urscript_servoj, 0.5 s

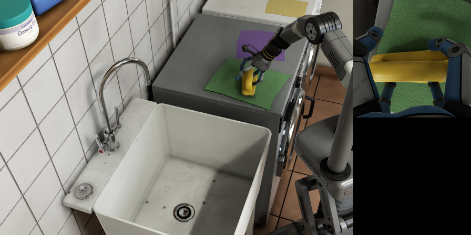R joints 2 65 71 51 37 37, 562 92 921, 29 46 -84, 26 -88 -39, 84, tips 0 -59 123, 37 0 123, 0 37 123, -37 0 123. Torso joints 330. Camera -676 839 2127, 67 -23 -71, -39 -92 -7
servoj([0.0293, 1.1342, 1.2446, 0.8935, 0.6446, 0.6378])
rq_move(86)
set_thumb([0.000, -0.059, 0.123])
set_index([0.037, 0.000, 0.123])
set_middle([0.000, 0.037, 0.123])
set_ring([-0.037, 0.000, 0.123])
set_torso([0.330])

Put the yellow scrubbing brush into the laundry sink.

servoj([0.0217, 1.1480, 1.2210, 0.8849, 0.6461, 0.6553])
rq_move(103)
set_index([0.028, 0.000, 0.123])
set_middle([0.000, 0.028, 0.123])
set_ring([-0.028, 0.000, 0.123])
